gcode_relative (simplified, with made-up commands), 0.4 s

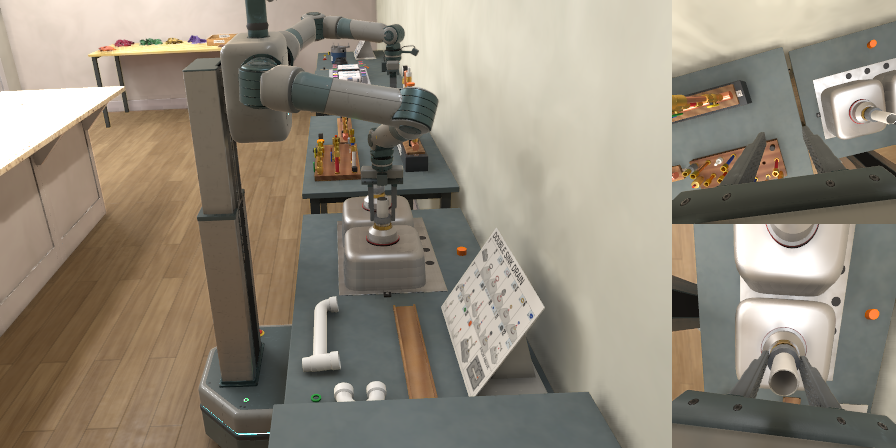R 412 -100 201, 0 0 -100, 100 -8 0, 56. L 505 500 427, 0 0 -100, -11 -99 0, 67. Base. Camera 278 -1848 984, -1 91 -42, 100 -1 -4

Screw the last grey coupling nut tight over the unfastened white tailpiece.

T1 G91 G1 X0.2 Y-0.3 Z0.0 A0.0 B0.2 C-10.5 S45.7
